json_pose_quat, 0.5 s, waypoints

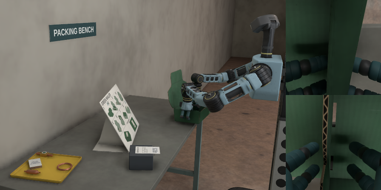R 483 -163 818, 0 0 -100, 2 100 0, 40, tips 18 -27 131, 19 29 131, -19 28 131, -19 -29 130. L 491 68 802, 0 -5 -100, 3 100 -5, 10, tips 19 15 106, 19 -11 105, -19 -13 106, -19 12 102. Base. Camera 64 2002 1493, 34 -90 -26, -93 -36 2
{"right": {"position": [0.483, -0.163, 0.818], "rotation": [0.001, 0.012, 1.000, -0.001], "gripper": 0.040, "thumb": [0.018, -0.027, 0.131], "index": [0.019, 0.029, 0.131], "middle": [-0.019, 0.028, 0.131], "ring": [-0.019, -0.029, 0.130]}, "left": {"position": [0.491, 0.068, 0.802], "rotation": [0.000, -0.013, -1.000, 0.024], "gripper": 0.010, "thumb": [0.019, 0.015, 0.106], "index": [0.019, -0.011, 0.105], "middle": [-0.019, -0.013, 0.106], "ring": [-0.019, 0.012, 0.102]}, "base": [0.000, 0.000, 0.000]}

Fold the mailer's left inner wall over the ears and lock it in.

{"right": {"rotation": [0.000, 0.012, 1.000, -0.002], "thumb": [0.019, -0.028, 0.131], "index": [0.019, 0.028, 0.131], "ring": [-0.019, -0.028, 0.131]}, "left": {"position": [0.490, 0.073, 0.802], "rotation": [0.002, -0.013, -0.999, 0.034], "gripper": 0.000, "thumb": [0.019, 0.003, 0.101], "index": [0.019, -0.002, 0.097], "middle": [-0.019, -0.001, 0.096], "ring": [-0.019, -0.001, 0.098]}}
